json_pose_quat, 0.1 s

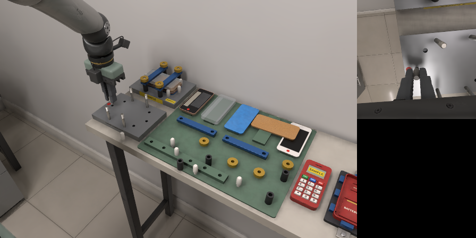R 565 120 900, 0 0 -100, 0 -100 0, 10. Base. Camera 98 -479 1439, 60 45 -66, 57 -82 -4
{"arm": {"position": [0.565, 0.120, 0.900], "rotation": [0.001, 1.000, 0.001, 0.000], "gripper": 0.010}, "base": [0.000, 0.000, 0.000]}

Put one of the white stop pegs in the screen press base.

{"arm": {"position": [0.564, 0.120, 0.897], "gripper": 0.000}}
